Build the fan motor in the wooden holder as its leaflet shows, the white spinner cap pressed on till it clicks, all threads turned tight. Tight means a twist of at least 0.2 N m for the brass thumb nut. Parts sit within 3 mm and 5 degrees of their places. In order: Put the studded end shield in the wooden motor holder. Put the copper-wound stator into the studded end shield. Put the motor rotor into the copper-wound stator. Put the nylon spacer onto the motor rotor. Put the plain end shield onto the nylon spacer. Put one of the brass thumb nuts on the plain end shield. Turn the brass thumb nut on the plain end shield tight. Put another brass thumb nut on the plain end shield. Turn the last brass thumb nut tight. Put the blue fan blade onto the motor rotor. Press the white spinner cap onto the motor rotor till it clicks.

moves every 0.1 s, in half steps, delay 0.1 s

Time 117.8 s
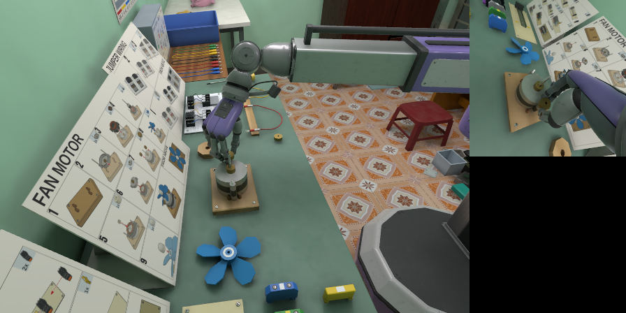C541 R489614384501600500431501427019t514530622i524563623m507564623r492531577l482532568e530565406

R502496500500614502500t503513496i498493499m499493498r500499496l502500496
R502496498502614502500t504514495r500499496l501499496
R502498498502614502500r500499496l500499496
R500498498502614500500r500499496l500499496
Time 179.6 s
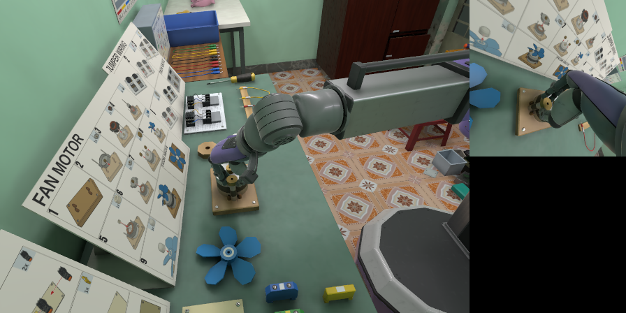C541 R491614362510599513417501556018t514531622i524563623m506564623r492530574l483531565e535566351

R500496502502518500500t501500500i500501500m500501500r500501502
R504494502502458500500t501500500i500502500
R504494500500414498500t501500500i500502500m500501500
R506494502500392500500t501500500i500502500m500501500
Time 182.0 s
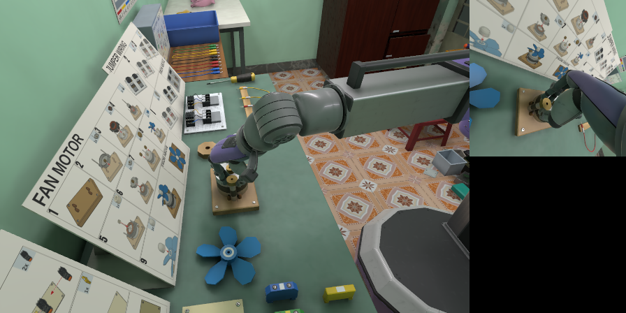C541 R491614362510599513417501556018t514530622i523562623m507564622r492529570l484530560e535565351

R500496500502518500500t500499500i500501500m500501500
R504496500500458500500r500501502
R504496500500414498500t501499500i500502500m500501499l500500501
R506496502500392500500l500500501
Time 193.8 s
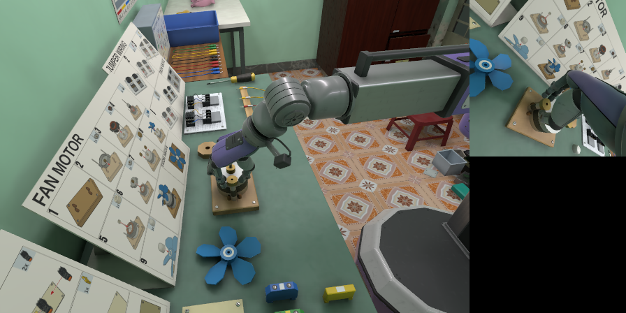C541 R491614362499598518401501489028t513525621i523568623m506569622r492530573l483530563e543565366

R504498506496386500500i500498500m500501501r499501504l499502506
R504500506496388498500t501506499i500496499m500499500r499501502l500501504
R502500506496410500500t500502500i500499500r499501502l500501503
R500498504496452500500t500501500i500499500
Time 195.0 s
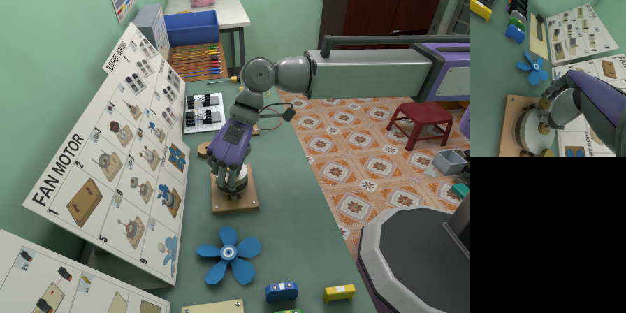C541 R491614362485599508456500410024t515526622i524566623m506565623r491531579l482532570e533565387

Rt501509498i499497500m500498499r500500498l501500499
Rt501514496i499494499m500496498r500499496l501499496
Rt501513496m500494498l502499496
R502498500500508500500i499494498r500499496l502499496
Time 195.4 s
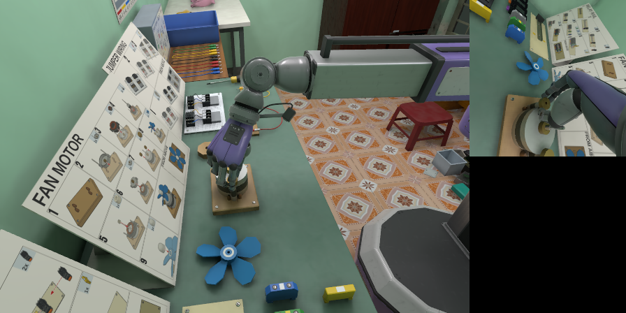C541 R491614363485599508456500410019t515530622i524565623m506564623r491531576l482532568e533565387

R502498500500546500500t501512497i499493499m499494498r500499496l502500496
R502498498500586500500r500499496l501499496
R502498498500608500500t502513496r500499496l501499496
R500498496502614502500t503514495i499492498m500494497r500499496l500499496
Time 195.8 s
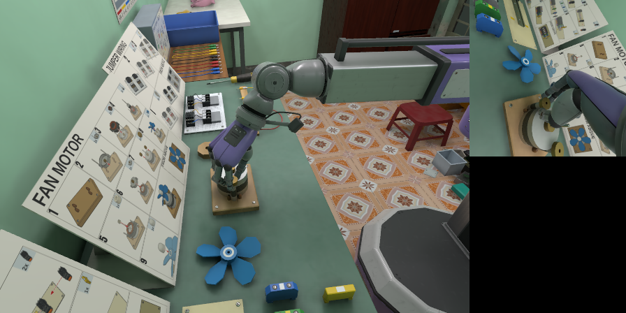C541 R492614362490599512425501434018t514531622i524564623m506563623r491530572l484531563e539566382

R498498498502616502500r500499496
R498498498502614502500r500499496l500500497
R496498498502614502500t504514495m500494498r500499496
R496496498504614500500
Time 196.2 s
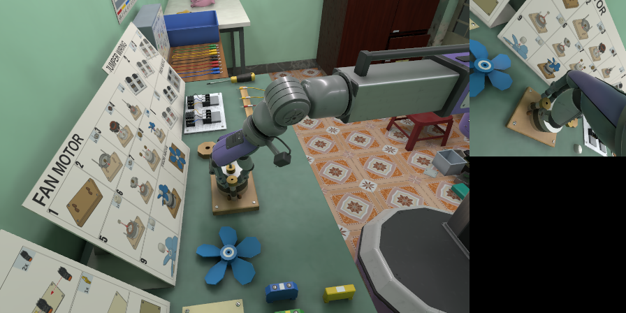C541 R491614362502599516400501509017t513531621i524564623m506563622r492528568l483530559e543566364

R496496500504614500500r500500496l500501499
R496496502502608500500t504511497i499495499m500495499r500500498
R498496500502568500500t501504499i500498499m500498499r500501500l500500501
R500496500502518500500t500499500i500501500m500500499r500500502l500499501
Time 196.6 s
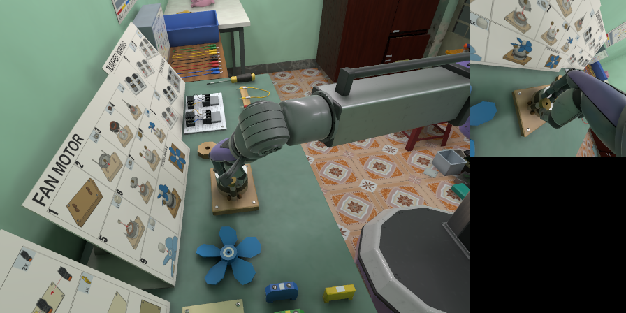C541 R491614362513599510434501575018t513530622i524563623m506563623r492528566l483531557e531565348

R502496500502458500500m500501499
R504496500500414500500t501499500i500501500
R506496500500392500500i500502500m500501500
R506496502500386500500t500497500i500504500m500502500
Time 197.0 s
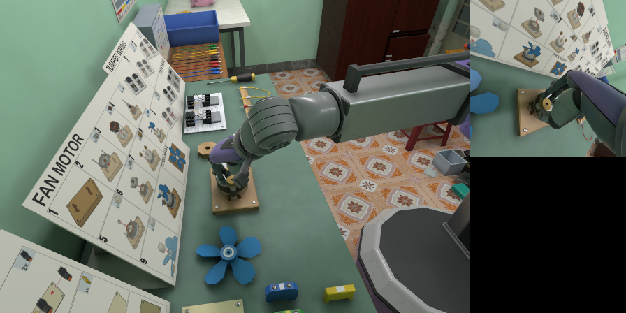C541 R491614362509598515412501548021t514529622i524565623m506565622r492528568l483530558e535565350

R506496504500386502500t499496499i500504500m500504500
R506496506498388502500
R504498506496388500500t500498500r500501503l500500502
R502498506496388500500t502502501m501499501r499503510l499502513
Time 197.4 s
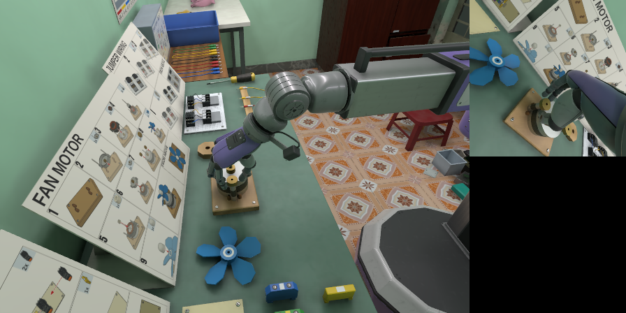C541 R492614362496598518405501470029t513525621i524569623m506569622r492528568l483530558e544565368

R502498508498388500500t502504501i499497501m501497501
R502498506498394500500t502505500m500496500
R502498504496430500500t501505500i499496500m500495500r500501502
R500498504496478500500t501500500i500494499m500495500
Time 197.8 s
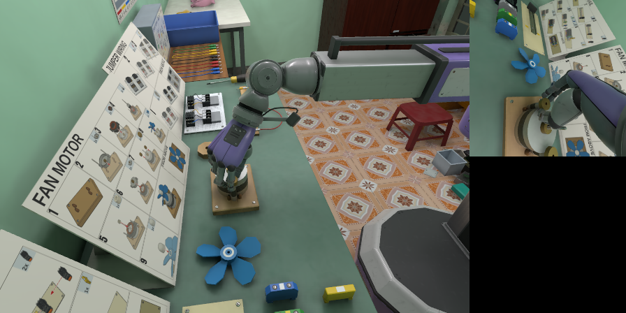C541 R491614362485598510451501413023t515528622i524566623m506566623r491531578l482532570e536565385

R502500500498538498500t500505498i500496499m500498499r500500499l501501500
R500500498500586498500t500510497i499494499m500497498r500499496l501500498
R502498498500610500500t501516495i499493499m500495497l502499496
R500498498500614502500m500494497r500499496l502499496
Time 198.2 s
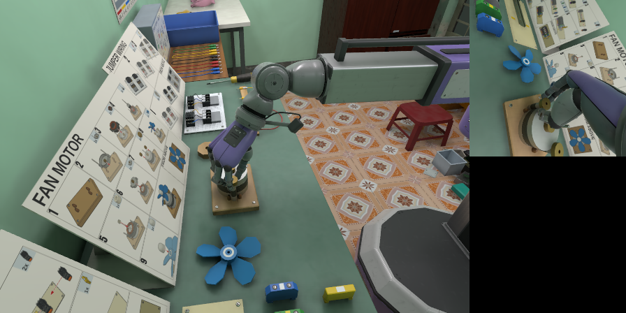C541 R491614362490599513425501434019t515530622i524563623m506564622r491531577l482532569e538565382

R498498498500614502500t503514495i499492498m499492497r500499496l502500496
R498498500502616502500r500499496l501499496
R496496500502614502500r500499496l501499496
R496496500502614502500r500499496l501499496
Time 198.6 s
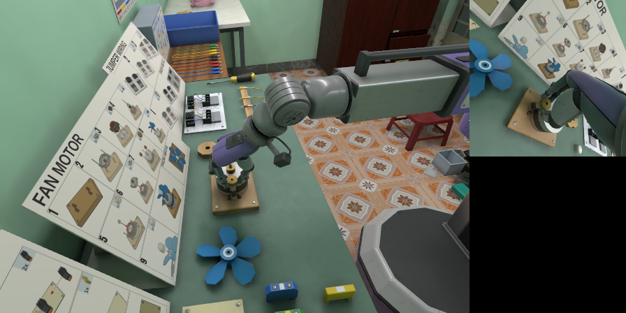C541 R491614362502599516400501510018t514531621i524563623m506564622r491530573l483531563e543566364

R496496500502614500500r500499496l501500497
R498496502504608500500t503511497i499495499m500495498
R498496502504568500500t501504499i500498499m500498499r500500501l500500501
R500496500502518500500t501500500i500501500m500501500l500500502
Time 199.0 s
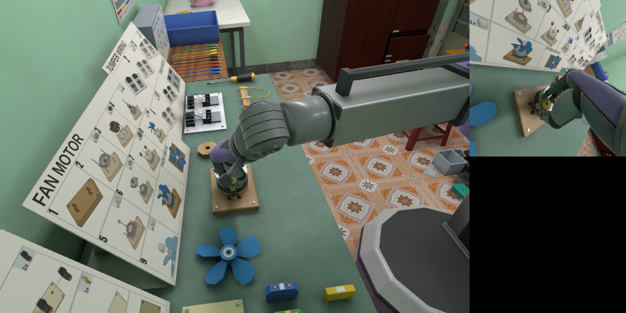C541 R491614362512599511434500575018t513530621i524562623m506564622r492529569l484530559e531565348

R504496500500458498500t501499500r500501502
R504494500500414498500i500501500
R506494502500394500500t500499500i500501500m500500499
R506496504500388502500t500497500i500503500m500503500
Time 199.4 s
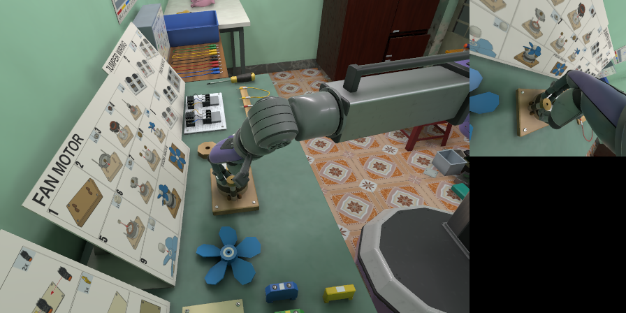C541 R491614362509598515412501547021t514528622i524564623m505565622r492530572l484530561e535565350

R506498504498386502500t500497500i500503500
R506498506498386500500
R504496506498388500500i500503500r500500503l499500503
R504496506498388502500t500501500i500501500r500501503
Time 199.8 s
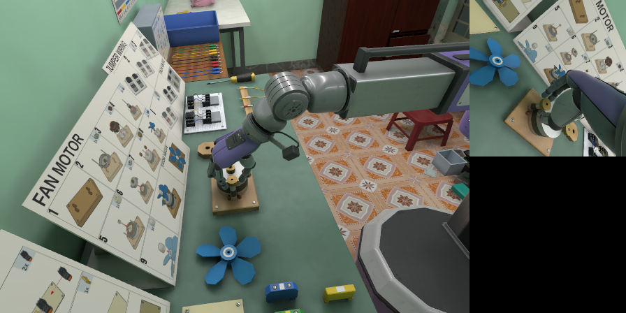C541 R492614362496598517405502469027t514526622i524567623m505568622r492530572l484530561e544565368

R502498506496388502500t501501500i500501500m501500500r500501503l499502505
R502500508496394500500r500501503l499502507
R500498506496430500500r500501503
Rl500501502
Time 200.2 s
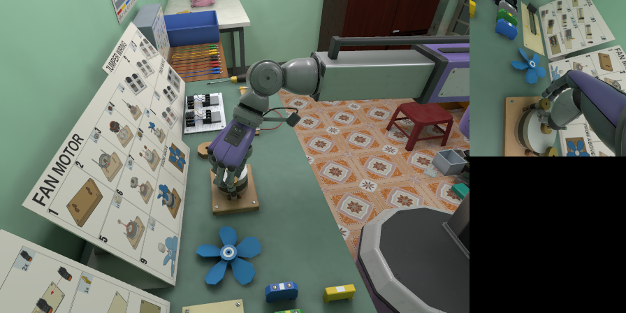C541 R491614362485598509451501413027t515526622i524568623m506568622r492531576l482532568e536565385

R502498502498494498500l500501502
R502498502
hold
Rt500503500i500498500m500498500
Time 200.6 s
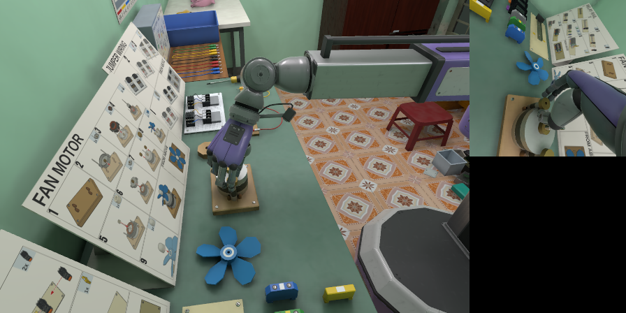C541 R491614362485599508456500410027t515526622i524568623m506568622r492532578l482532570e533566387

R502498502t500504500i500497500m500496500
Rt500504500
Rt500499500i500497500m500496500
Ri500497500m500496500
R502498500i499496500
Rt500504499i499500500m500499500
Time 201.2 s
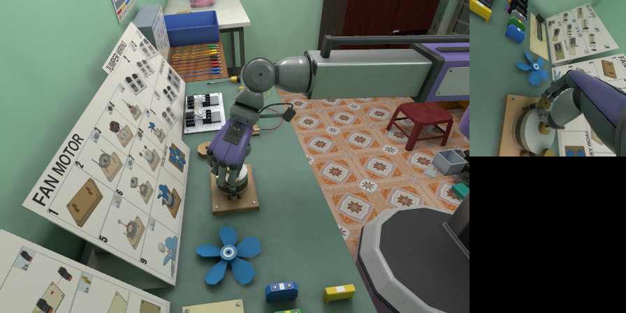C541 R491614362485599507456500410022t515528622i524565623m506564623r492532578l482533570e533566387

Rt501511497i499497499m500497498r500499497l501499498
Rt502517495i499494498m499494497r500499496l501499496
Ri499493498m499493497l502499496
R502498500500518500500i499492498r500499496l502499496
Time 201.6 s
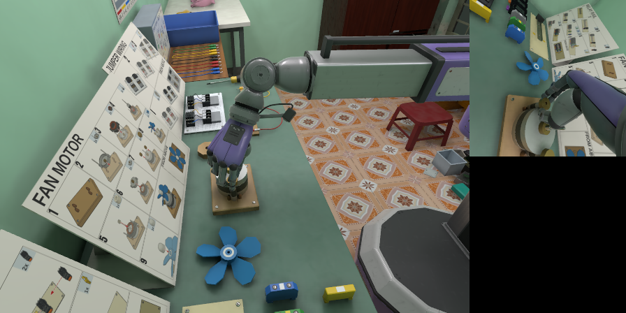C541 R491614362485599507456500410019t515530621i524564623m506563622r492531576l482532568e533566387

R502498500500548500500m500493497r500499496l502500496
R502498498500572500500t502516495r500499496l501499496
R500496498500580502500i499492498m500492497r500499496l501499496
R500496498502582502500t504517494r500499496l500499496
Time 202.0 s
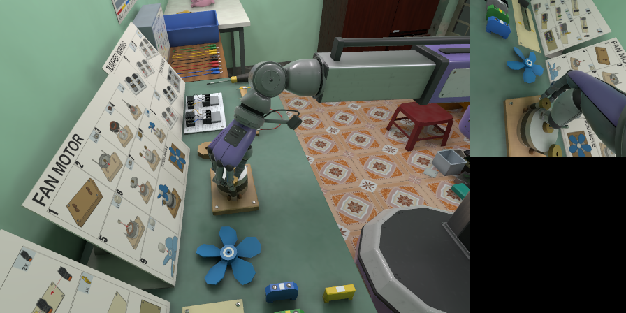C541 R491614362488599511432500426018t513530621i524563623m506563622r492530572l484531563e538566383

R500498498502582502500r500499496
R500498498500582502500r500499496
R498498498500582500500r500499496l500501498
R498498500502582500500
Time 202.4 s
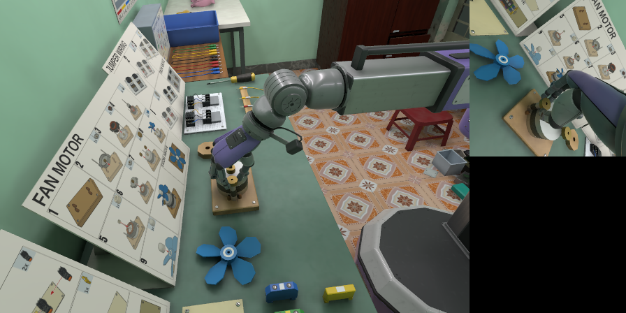C541 R491614362496599516403500476018t513530621i524563622m506563622r492529568l483530559e544566370

R498496500502582500500
R498496500502570502500t507517494r500500497
R498496500502550502500
R500498502502536500500
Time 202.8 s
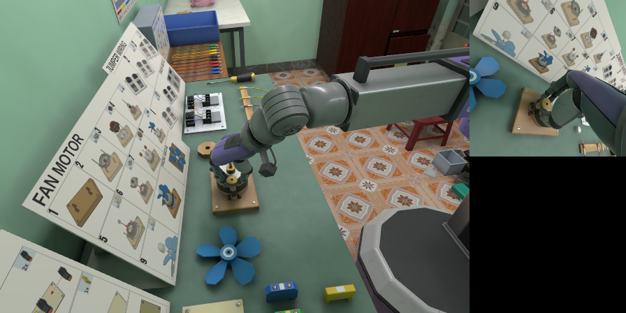C541 R491614362505599516404500529017t513530621i524561622m506564623r492528566l483531557e540566357

R500498502502530500500
R500496502500528500500i498495499m499489496r500501498
R502496502500526500500
R500498504500538500500
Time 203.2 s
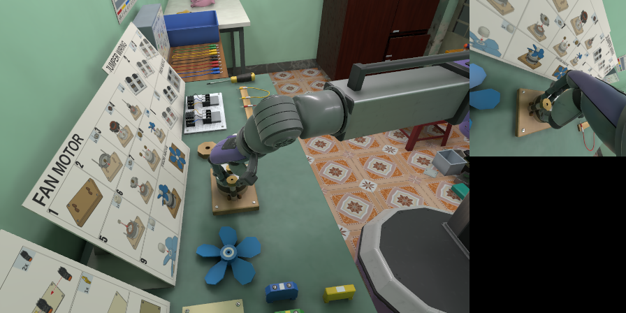C541 R491614362508599515414500550017t513530621i524561622m506564623r492528565l483531557e537566352

R500498504500560498500
R500498504500558498500
R500496502502532500500
hold
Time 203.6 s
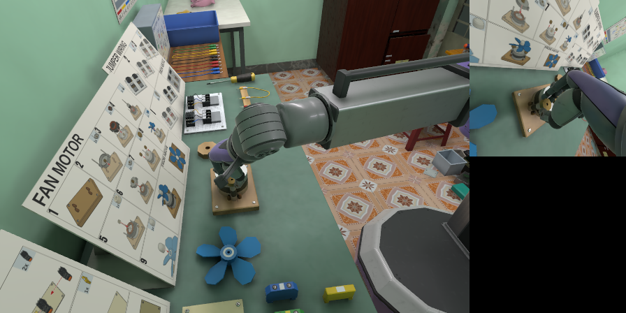C541 R491614362513599511435500576017t513531621i523561622m506564623r492529564l483531557e529565346

R502498502500502500500t508517494m500489495
hold
R502498502500500500500
hold
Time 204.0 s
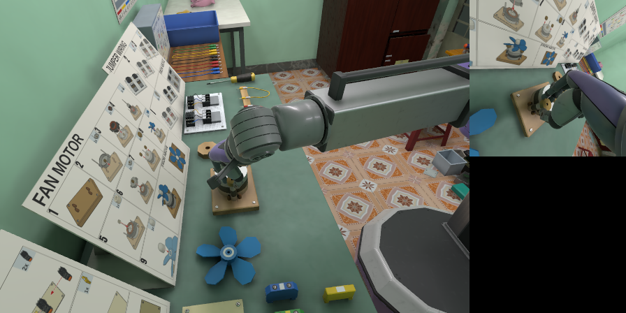C541 R491614362513599511438500579017t513531621i523561622m506564623r492529564l483531557e528566345

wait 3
R502496502500498500500t505512497i499496499m500492497
R502496502500490500500t502503499i500499500m500498499r500500499
R504494502498454500500t500499500i500501500m500501500r500500501
R506494502498416500500r499500500
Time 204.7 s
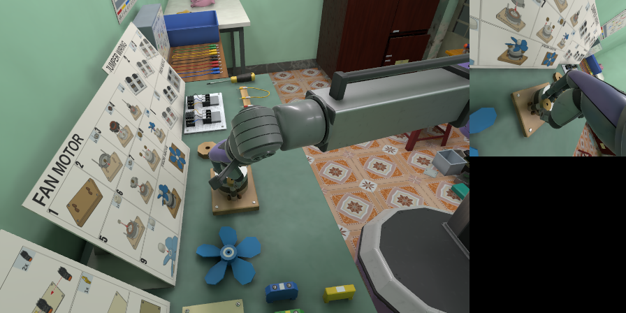C541 R491614362513598512436500577018t513530622i523561622m506565623r493529564l483531557e529566346

R508494504500394500500i500501500m500501500r500500499
R506496504500390502500t499499500i500501500m500501500r500500499
R506496504498388502500t499497500i500502500m500504500
R506498504498390502500t499496500i500502500
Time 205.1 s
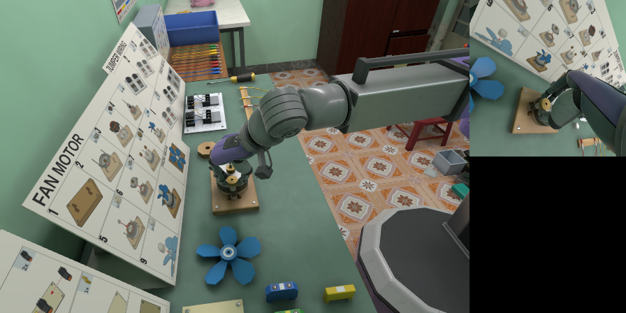C541 R491614362504598517402501519022t514528622i524564623m506566623r493529565l483531557e541565359

R504498504498388502500t500497500
R504498504498396502500t500499500i500502500r500500502l500500502
R502498504496434502500t501500500i500502500r499501505
R502498504496472500500i500503500m500501500r499501506l500500508
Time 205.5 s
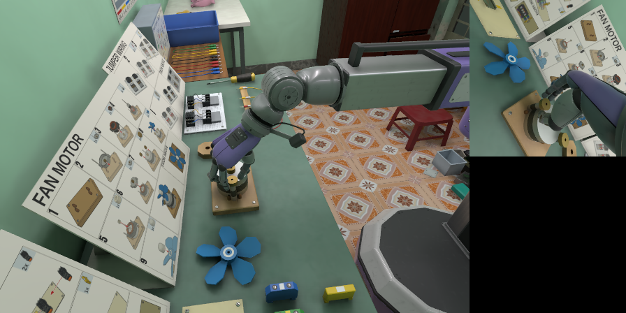C541 R492614362491598516416501446028t513525622i524566623m506569623r493529565l483531557e542565376

Rt501500500l500500505
Rt501500500r499502506l499501509
Ri500501500r499502505
Rr500501503l500501506
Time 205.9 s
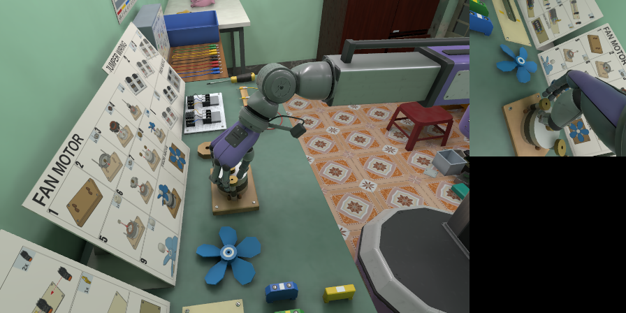C541 R492614362489599513423500436030t514525622i524569623m506570623r492530572l482531563e541566380

Rr500501502
Rr500500502l500501502
R500500502t500501500i500499500m500498500l500501502
Rt500504500i500495500m500495500l500501502
R502498502t500508501i500492500
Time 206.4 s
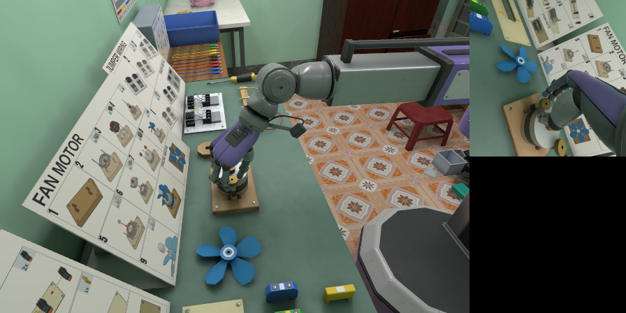C541 R492614362489599513423500436030t515525622i524570623m506570623r491531578l482532569e541566380

Rt500506500i500495500m500495500
Ri500495499m500495500
Rt501498500i500499500m500495500
Rt502514495i499492498m500495497r500499498l501500499
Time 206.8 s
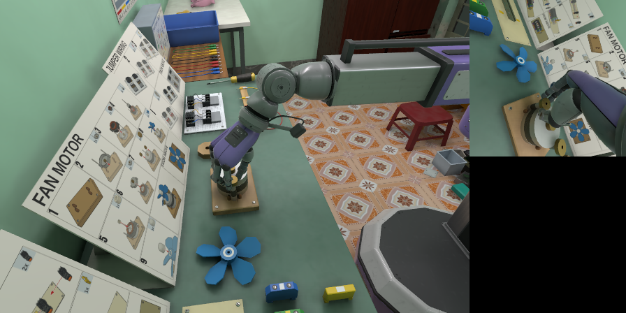C541 R492614362489599513423500436020t514529622i524564623m506564623r491531578l482532570e541566380

Rt504527489i498486497m500489495r500499496l501499496
Rt504529488i498485496m500489494l502499496
Rt503525490i498487497r500499496l502499496
R500498500500504500500t503525489i497486496r500499496l502500496
R500498500500520500500t503526489m499489495r500499496l501499496
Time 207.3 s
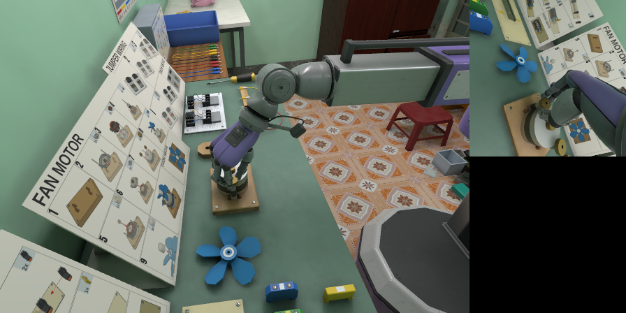C541 R492614362489599513423500436016t515531622i525563623m506563622r491530575l483531566e541566380

R500498500500538500500r500499496l501499496
R498496500502546502500t505529486i497485495m499487494r500499496l500499496
R498496502502548502500t507530486r500499496
R498496502500550500500t509533483i497483495m500485493r500499496l500500498
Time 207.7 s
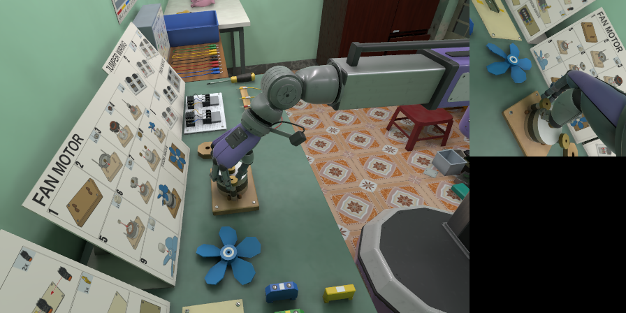C541 R492614362492599515411500454016t511531622i524562623m506563622r492529571l484530561e543566375

R498496502500548500500t510534482r500499496l501501498
R498496502502536500500t512534482r500500496
R500496502502524502500t513532484i496485495m498486494r500500496l500501499
R500496504500518500500t514526489i496490497m498489496l500500499
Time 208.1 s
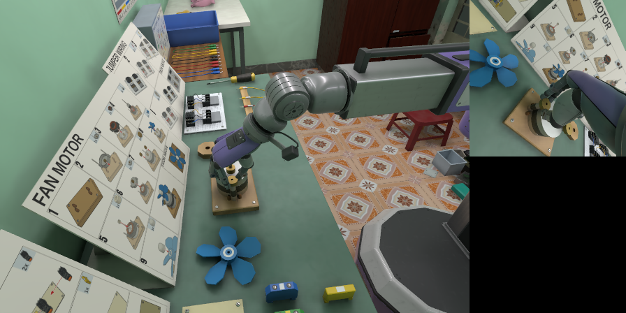C541 R491614362497599517401500484014t508532621i526560622m507562622r492528567l484531558e544566368

R500496504500516500500t514520492i497493498m499493497r500500497
R500496502502516500500t514515494i497495498m500495498
R500496502502520500500t513518493i497492498
R500496500500530500500t513523491i497489497m499492497r500501498
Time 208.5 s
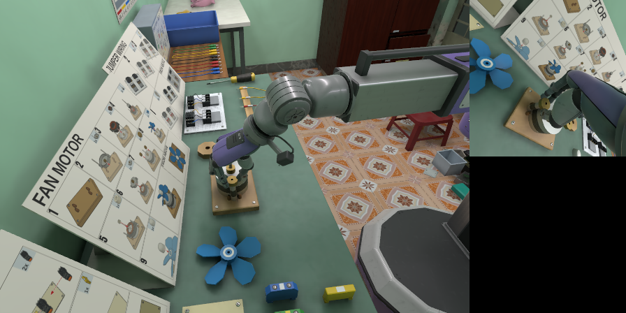C541 R491614363499599517400500496016t511531622i525562623m506562622r492528565l483531556e544566365

R500496500500542500500t513530485i497484495m499489495l500500501
R500498500500548500500t513533484i497482495m499489495
R500496498500546500500t513532484i496482494m500491496
R500496498500530500500t514531485m500493497
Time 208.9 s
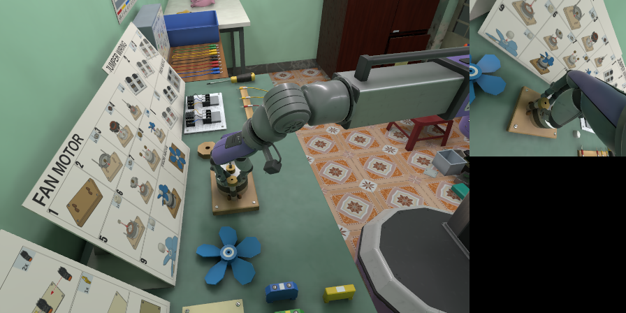C541 R491614363503599517402500522014t511532621i525562623m505559621r492529564l483531556e542566359

Rt515529486i496484495m501494497
Rt516527488i497485496m500495498
Rt516526488m500496498
Rt516525488m500496498
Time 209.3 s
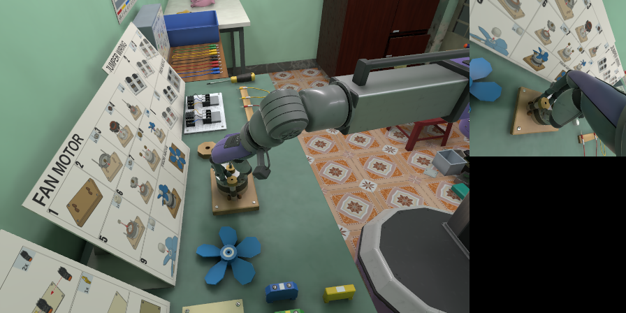C541 R491614363505599516406499534014t510532621i525563623m506559621r492529564l483531556e540566356

R502498502500500500500i496486496
hold
Ri496485496
Rt516525489m500496499
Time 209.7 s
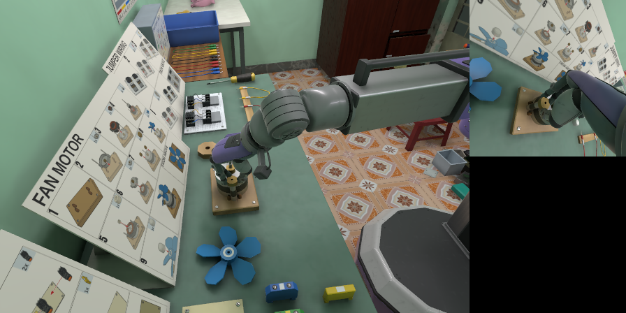C541 R491614363505599516406499534014t511532622i524563623m505559621r492529564l483531556e541566356

R502498502500500500500
hold
hold
hold
